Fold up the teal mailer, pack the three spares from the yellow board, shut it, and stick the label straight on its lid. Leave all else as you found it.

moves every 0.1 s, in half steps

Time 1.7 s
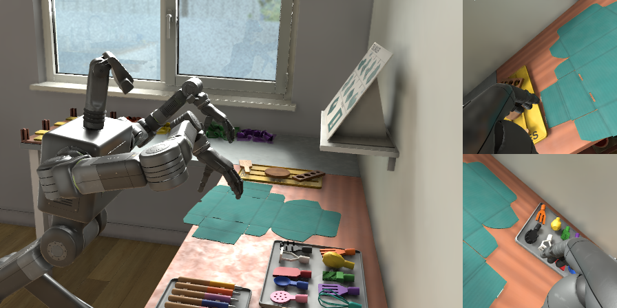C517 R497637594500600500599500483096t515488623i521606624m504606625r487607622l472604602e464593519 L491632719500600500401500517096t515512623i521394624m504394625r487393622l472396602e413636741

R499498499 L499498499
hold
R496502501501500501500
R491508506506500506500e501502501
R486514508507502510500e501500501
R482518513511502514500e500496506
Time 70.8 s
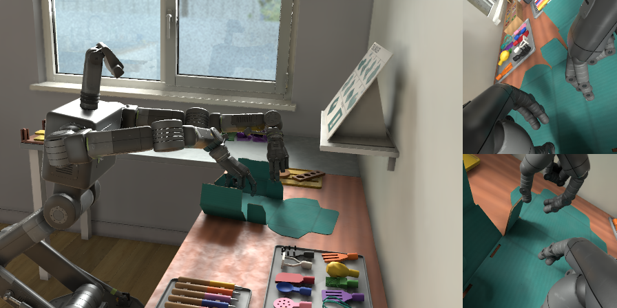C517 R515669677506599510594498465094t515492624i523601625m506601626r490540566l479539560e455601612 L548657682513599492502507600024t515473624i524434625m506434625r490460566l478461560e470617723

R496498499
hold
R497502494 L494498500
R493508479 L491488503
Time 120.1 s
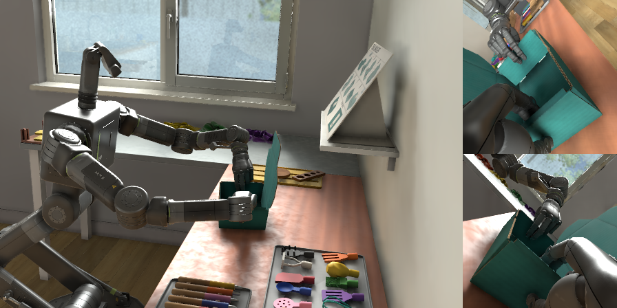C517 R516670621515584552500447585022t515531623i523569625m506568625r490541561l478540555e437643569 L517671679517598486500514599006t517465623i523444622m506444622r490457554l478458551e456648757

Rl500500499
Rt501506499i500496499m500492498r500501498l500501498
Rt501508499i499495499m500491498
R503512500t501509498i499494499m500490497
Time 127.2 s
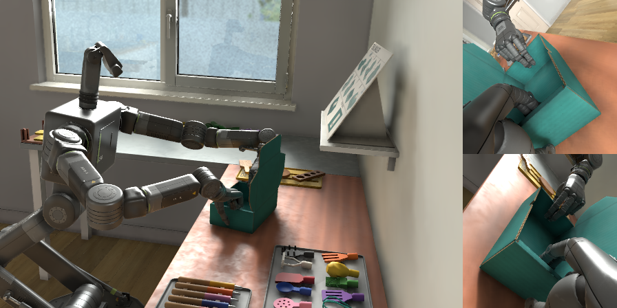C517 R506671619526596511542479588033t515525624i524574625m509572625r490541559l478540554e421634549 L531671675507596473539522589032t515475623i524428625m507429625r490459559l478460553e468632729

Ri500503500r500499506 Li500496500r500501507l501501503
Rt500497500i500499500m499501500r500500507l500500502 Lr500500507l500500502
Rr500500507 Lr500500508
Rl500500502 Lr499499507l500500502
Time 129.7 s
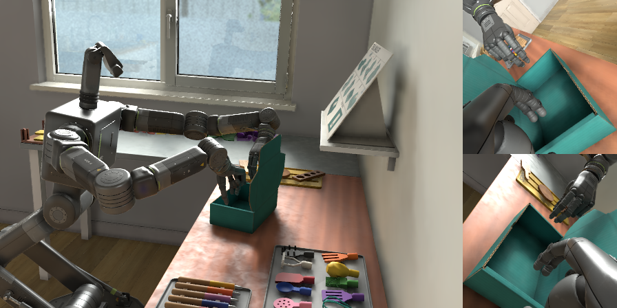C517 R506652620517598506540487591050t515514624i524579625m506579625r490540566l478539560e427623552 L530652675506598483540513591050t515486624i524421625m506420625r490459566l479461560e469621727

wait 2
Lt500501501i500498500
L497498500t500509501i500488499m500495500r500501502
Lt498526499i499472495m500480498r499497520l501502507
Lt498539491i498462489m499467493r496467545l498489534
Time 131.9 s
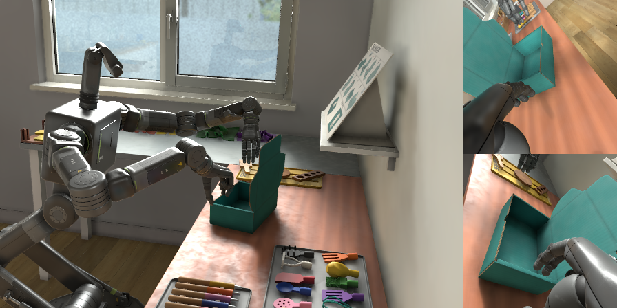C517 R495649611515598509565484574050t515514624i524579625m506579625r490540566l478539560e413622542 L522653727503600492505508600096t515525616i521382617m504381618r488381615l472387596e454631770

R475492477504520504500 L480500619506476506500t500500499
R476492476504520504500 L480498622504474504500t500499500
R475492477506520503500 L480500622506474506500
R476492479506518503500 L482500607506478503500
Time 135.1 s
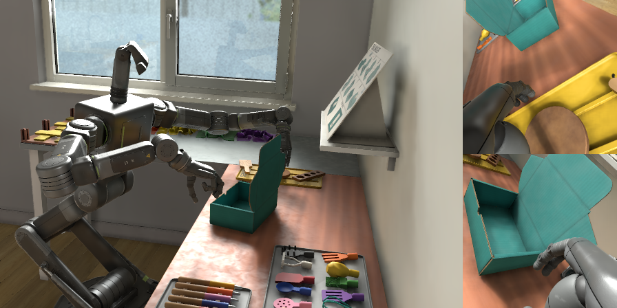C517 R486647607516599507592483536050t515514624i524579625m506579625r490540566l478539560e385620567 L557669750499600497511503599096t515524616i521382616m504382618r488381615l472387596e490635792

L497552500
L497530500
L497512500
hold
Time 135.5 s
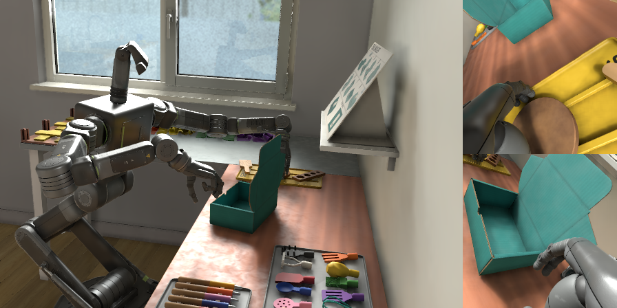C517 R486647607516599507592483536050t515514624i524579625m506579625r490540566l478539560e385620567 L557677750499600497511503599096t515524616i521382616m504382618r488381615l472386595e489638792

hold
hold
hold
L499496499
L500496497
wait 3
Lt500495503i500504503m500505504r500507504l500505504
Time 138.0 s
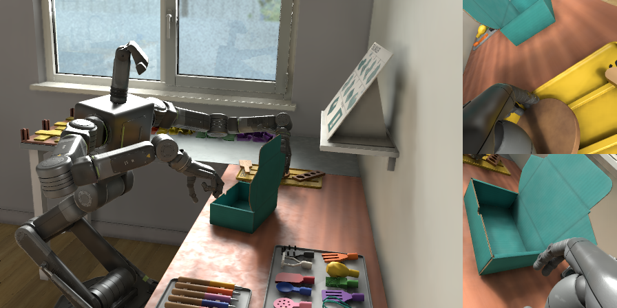C517 R486647607516599507592483536050t515514624i524579625m506579625r490540566l478539560e385620567 L557673749499600497511503599090t515502626i521400626m504395625r487399622l472398604e490636791

L496424499t501477502i500513502m500510501r500503500l500502501
L496410493t500488500i500508501m500507501r500502500e510464499
L492410483t500520497i501489497m500501500r500499500e510464496
L490442482t499525497m500497500
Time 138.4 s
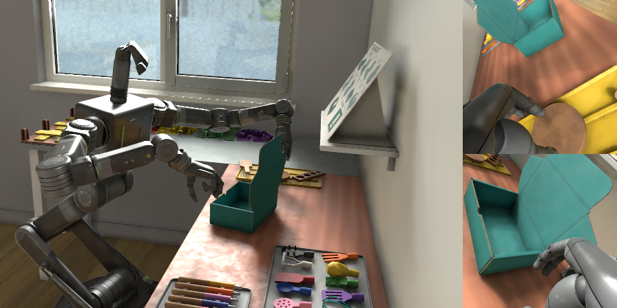C517 R486647607516599507592483536050t515514624i524579625m506579625r490540566l478539560e385620567 L556658748499600497511503599058t515483627i521415629m504404626r488402622l472400605e492630791

Li500487497
Lt500509498i500490497
L499498501
hold
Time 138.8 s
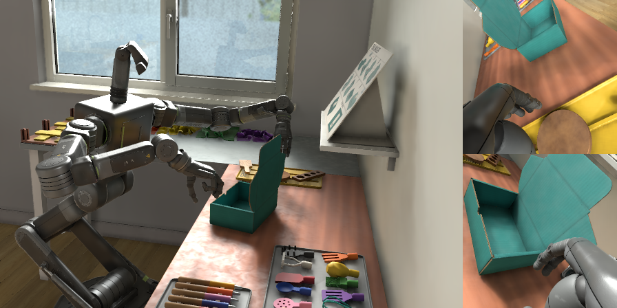C517 R486647607516599507592483536050t515514624i524579625m506579625r490540566l478539560e385620567 L556655746499600498511503599089t515505624i521403627m504400625r488400622l472400605e492629791

hold
hold
hold
hold
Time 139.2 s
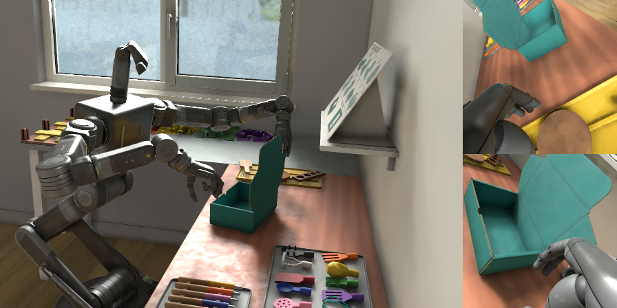C517 R486647607516599507592483536050t515514624i524579625m506579625r490540566l478539560e385620567 L556655746499600497511503599089t515505624i521402626m504400625r488400622l472400605e492629791

hold
hold
hold
hold
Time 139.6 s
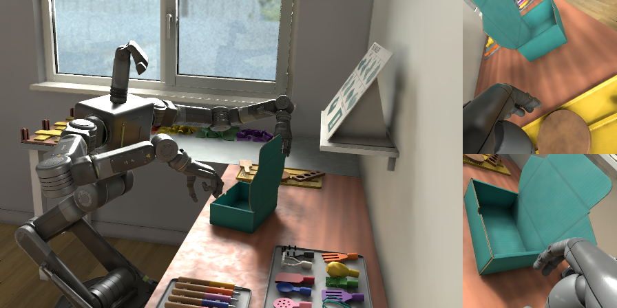C517 R486647607516599507592483536050t515514624i524579625m506579625r490540566l478539560e385620567 L556655747499600497511503599089t515505624i521402626m504400625r488400622l472400605e492629791

hold
hold
hold
hold
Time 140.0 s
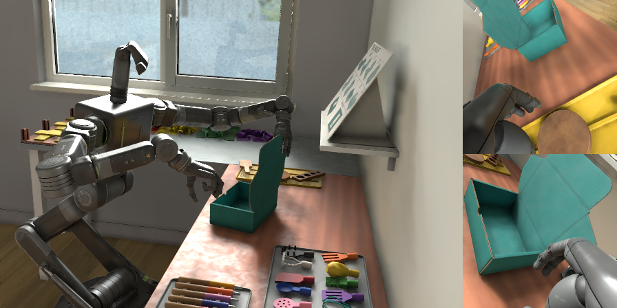C517 R486647607516599507592483536050t515514624i524579625m506579625r490540566l478539560e385620567 L556655747499600497511503599089t515505624i521402626m504400625r488400622l472400605e492629791

hold
hold
L499510493500474500500t500506499i500493498m500494500r500494499l500496498
L499522487500448500500t500512496i500488495m500488497r500488497l500493496
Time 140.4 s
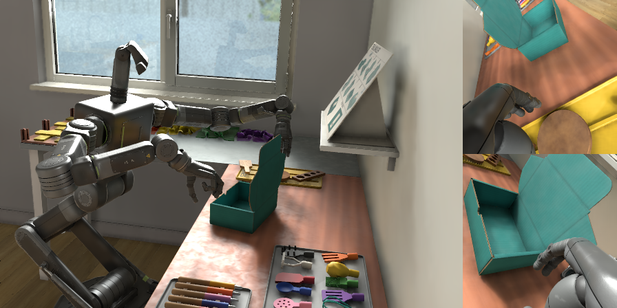C517 R486647607516599507592483536050t515514624i524579625m506579625r490540566l478539560e385620567 L556655746499600498506503600092t515507624i521401626m504399626r488399622l472399604e491630792

L499530487500432500500t500516493i500483491m500484493r500487495l500488492
L500530486499432499500t498512494i500489494m500488494r500489495
L502530484499432499500t500508496i500491494m500493496r500492495
L500528483499436499500i500496497l500496496
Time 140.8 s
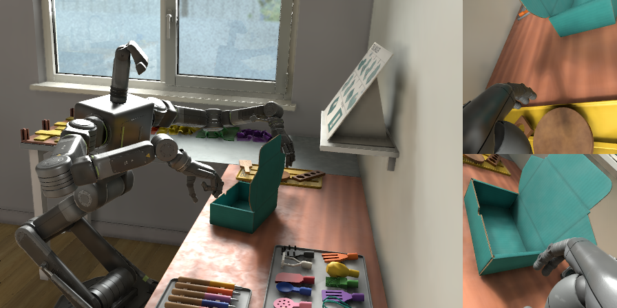C517 R486647607516599507592483536050t515514624i524579625m506579625r490540566l478539560e385620567 L556662743501600498461502592096t514522618i521385619m504384619r487384616l472389597e483634802

L499518490499458499500
hold
L497498500500496500500
hold
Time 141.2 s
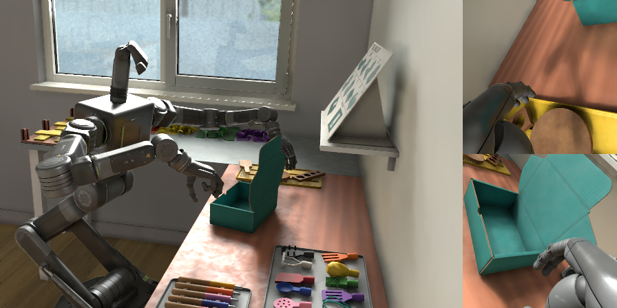C517 R486647607516599507592483536050t515514624i524579625m506579625r490540566l478539560e385620567 L557664742502600497444503583096t515523617i521383617m504383619r487382615l473388597e481634805

hold
hold
L497530500
L497560500
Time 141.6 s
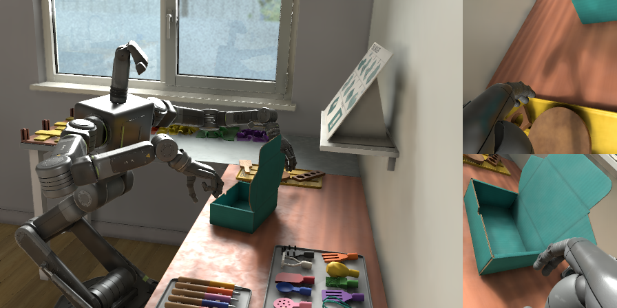C517 R486647607516599507592483536050t515514624i524579625m506579625r490540566l478539560e385620567 L556668742501600498444503583096t515523617i521383617m504383619r487382615l473388597e480634805

L497570500
L499552499e496510501
L497528500
L497508500
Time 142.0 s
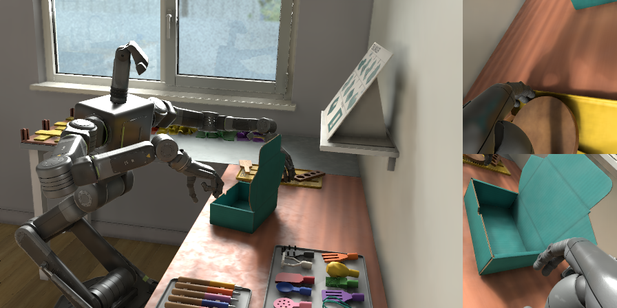C517 R486647607516599507592483536050t515514624i524579625m506579625r490540566l478539560e385620567 L556677742501600497444503583096t515523617i521383617m504383619r487382615l473388597e479637805

hold
hold
Lt500497501i500502501m500503502r500502502l499508505
Lt500490505i500507505m500508505r500508505l499510507
Lt500487506i500511507m500512506r500512507
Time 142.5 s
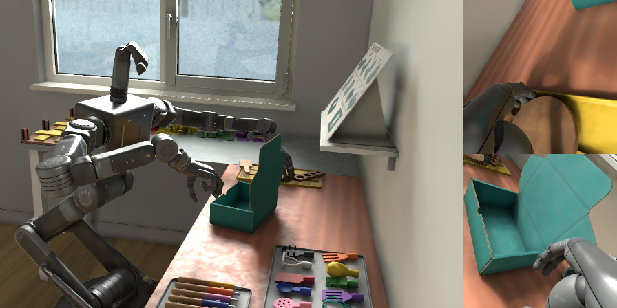C517 R486647607516599507592483536050t515514624i524579625m506579625r490540566l478539560e385620567 L556677742501600497444503583096t515521619i521385619m504386621r487384616l472396602e479637806

Lt500490505i500511506m500512504r500513505l500504502
Lt500491504i500512504m500511502r500512503l500502501
Lt500496501i500503501m500499500r500504501l500499500
Lt500485503i500506502m500501500
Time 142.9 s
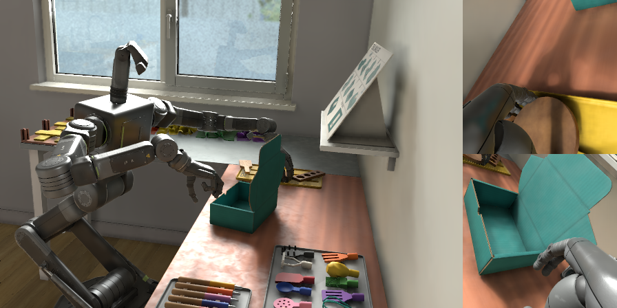C517 R486647607516599507592483536050t515514624i524579625m506579625r490540566l478539560e385620567 L556677742502600497444503583096t515517621i521394624m504394624r487398622l472399604e479637805

Lt500474504i500510503m500503500r500501500
Lt500473504i500514504m500506501r500503501
Lt500474504i499521505m500514502r500504501l500499500
L499502499500500500500t500472505r500505501l500503501
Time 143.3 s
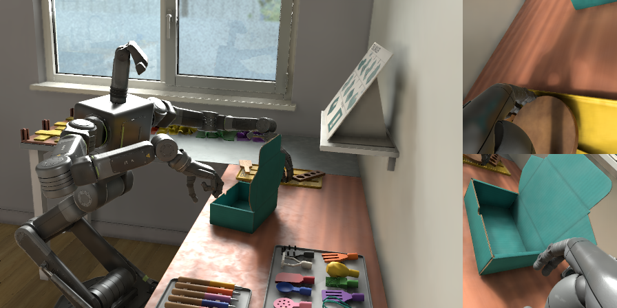C517 R486647607516599507592483536050t515514624i524579625m506579625r490540566l478539560e385620567 L556677742501600498444502583096t515511623i521392623m504392624r487396622l472400604e479637805

hold
L499502501t500469505r501503500
L499502501i500518504m500511501
L499496501
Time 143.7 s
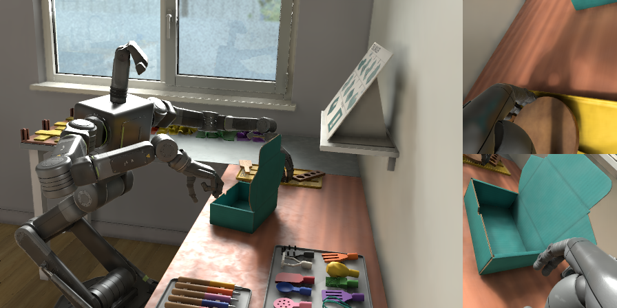C517 R486647607516599507592483536050t515514624i524579625m506579625r490540566l478539560e385620567 L556677742501600498444503583096t515514622i521394624m504394625r487398622l472403606e479637805

L499488501
L499474501
L497462500t500468505i499518504r500504501
L497466500
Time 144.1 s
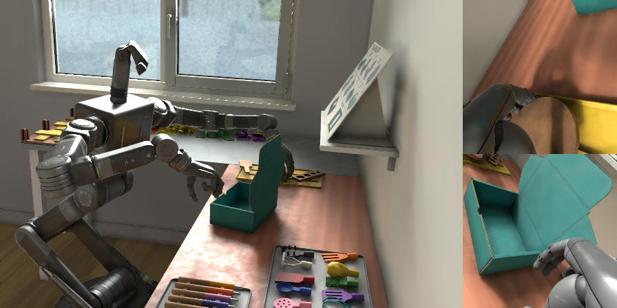C517 R486647607516599507592483536050t515514624i524579625m506579625r490540566l478539560e385620567 L556672742501600498444503583096t515514622i521394624m504394625r487398622l472403606e480636805

L497480500
hold
L499496499
hold
L499490499
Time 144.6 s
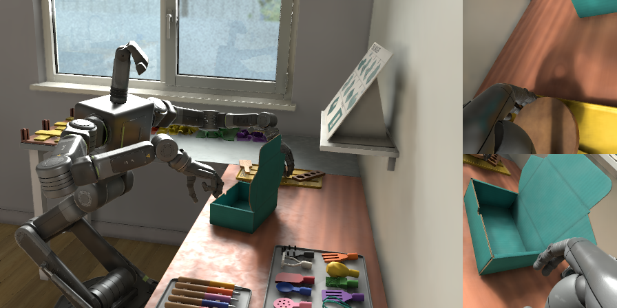C517 R486647607516599507592483536050t515514624i524579625m506579625r490540566l478539560e385620567 L556671742501600498444503583096t515514622i521394624m504394625r487398622l472403606e480635805

L497460500
L497426497500502500500
L489410480500506500500
L480420457500510500500
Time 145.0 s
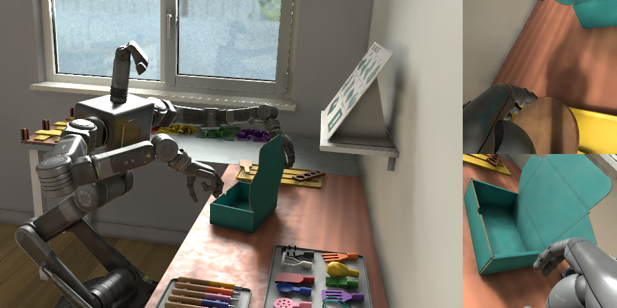C517 R486647607516599507592483536050t515514624i524579625m506579625r490540566l478539560e385620567 L556660741501600498446503584096t515514622i521394624m504394625r487398622l472403606e482632804

L468452425500516500500
L458480401500522500500
L453498387500526500500
L453500387500526500500e533510448
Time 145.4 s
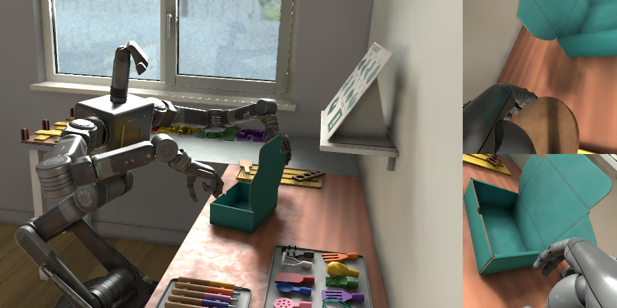C517 R486647607516599507592483536050t515514624i524579625m506579625r490540566l478539560e385620567 L549654723501600498457502590096t515514622i521394624m504394625r487398622l472403606e488634796

L453500387500526500500
L453498389500526500500
L451498388500528500500
L454498388500526500500
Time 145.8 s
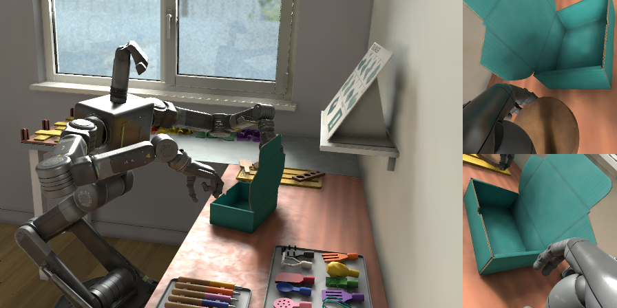C517 R486647607516599507592483536050t515514624i524579625m506579625r490540566l478539560e385620567 L540654701500600498474502597096t515514622i521394624m504394625r487398622l472403606e494636784

L453496387499526499500
L454496388499526499500
L453496389500526500500
L453496389499526501500
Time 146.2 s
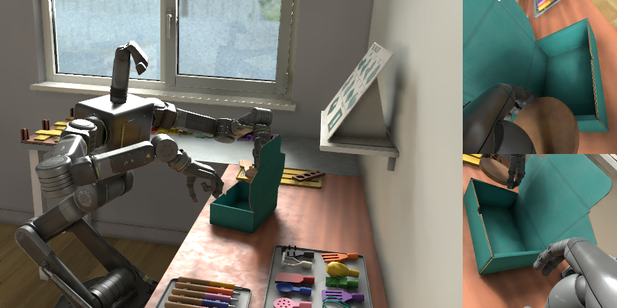C517 R486647607516599507592483536050t515514624i524579625m506579625r490540566l478539560e385620567 L531654679500600498492502600096t515514622i521394624m504394625r487398622l472403606e500637767

L451496388499526501500t499469505i499517504m501512501r501505501
L454496391499526499500e509490404
L455506395499524499500e503490407
L460520405499522499500
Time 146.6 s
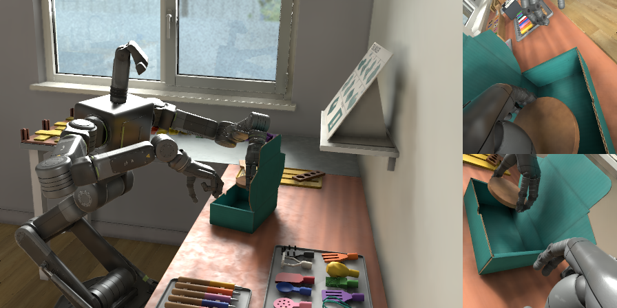C517 R486647607516598507592483536050t515514624i524579625m506579625r490540566l478539560e385620567 L523654657500600498509502600096t515514622i521394624m504394625r487398622l472403606e502636748

L472550438499514501500
L489574474
L497582500499502499500
L500574506
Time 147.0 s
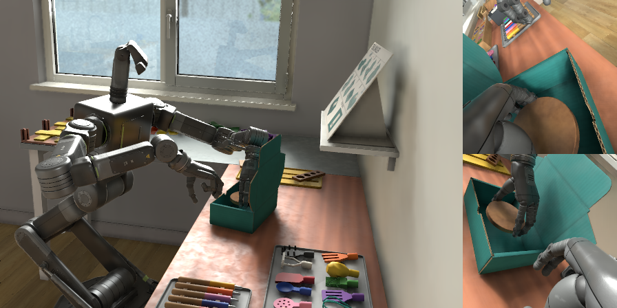C517 R486647606516599507592483536050t515514624i524579625m506579625r490540566l478539560e385620567 L519667649499600498516502599096t515514622i521394624m504394625r487398622l472403606e499642742

L499560504
L499548501
L499528501
hold
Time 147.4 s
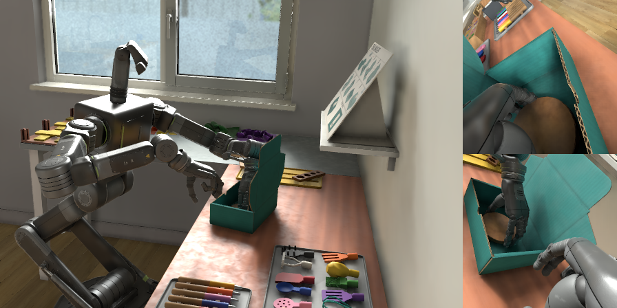C517 R486647607516598507592483536050t515514624i524579625m506579625r490540566l478539560e385620567 L519677649500600498516502599096t515514622i521394624m504394625r487398622l472403606e498647743

hold
Lt499477505i499512503m501509501r501503501l500501501
L500498503t500492502i500504501m500503500r500501500l500500501
L500496503t500501500i500499500m500499500r500499500l500499500
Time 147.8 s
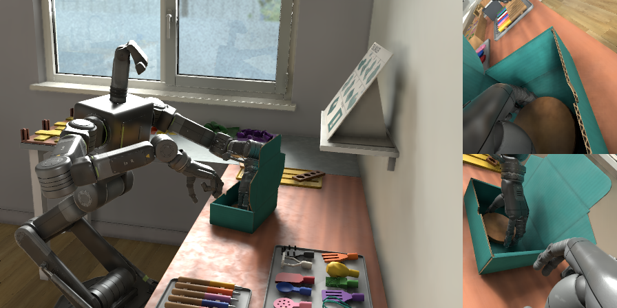C517 R486647606516598507592483536050t515514624i524579625m506579625r490540566l478539560e385620567 L519677649500600498516502599096t515515622i521393623m504393624r487397622l472403606e497647743

L500492503t500501499i500499499m500499499r500499500
L499468501t500502499i500499499m500498499r500498500l500497498
L499446501t500502499i500496498m500498499r500497500l500497498
L499454501t500506496i500492495m500494496r500492497l500495497
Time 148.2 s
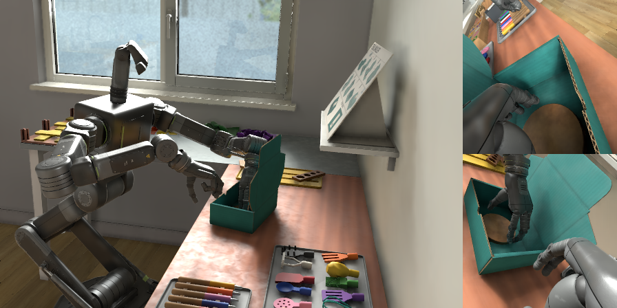C517 R486647607516598507592483536050t515514624i524579625m506579625r490540566l478539560e385620567 L519671649500600498516502599096t515517621i521393624m504391623r487394622l473403606e498645743

L497478503t500506496i500490494m500493496r500490495l500493496
Li500492495r500491495l500494497
Li500494496r500494496l499488493
Lt502500500i500495496l500490494
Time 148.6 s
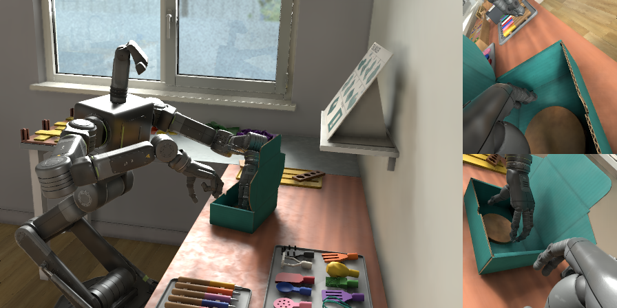C517 R486647606516598507592483536050t515514624i524579625m506579625r490540566l478539560e385620567 L519670649500600498516502599096t515523617i521388621m504385619r487384616l473394601e499644742

Li500496497m500499500l500493495
Li501496497l500495496
L500498506t498500500i501496497l499496497
Lt498500500i501496497
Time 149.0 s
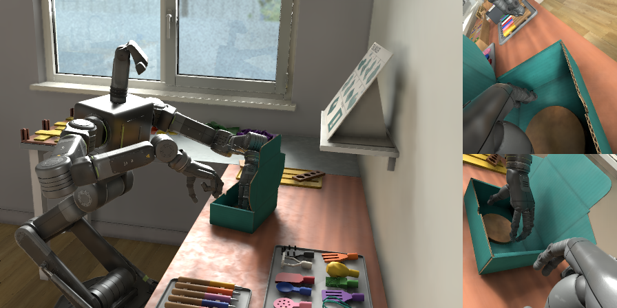C517 R486647607516598507592483536050t515514624i524579625m506579625r490540566l478539560e385620567 L519670649500600498516502599096t516522618i521387621m504384620r487384616l472387596e499644743

Li500496497
Li500496497
Li500496497
Li500496497
L500478506t500494503i500512504m500506503r500504503l500505504
L503442511t500489506i500518504m500511506r500510506l500510507
L511416526500496500500t500489506m500512505r500511506l500510507e517454511
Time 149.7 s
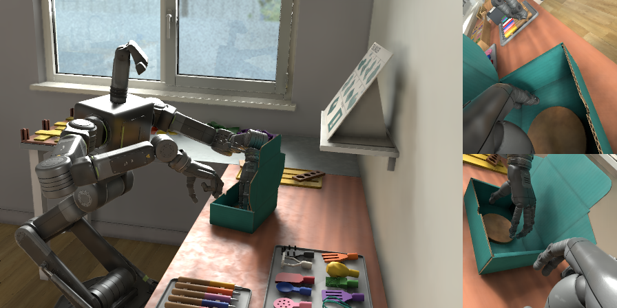C517 R486647606516598507592483536050t515514624i524579625m506579625r490540566l478539560e385620567 L519666650500600498516502599096t515518620i521398626m504389622r487387618l472391599e499642743

L520416545500492500500t500490504i500510500m500511503r500512503l500510506
L531440571500486500500t500488502i500508499m500511501r500511501l500508505
L541468592499480501500i500504500m500512500r500512500
L547490608500476500500i500504500m500512500r500512500l501504502
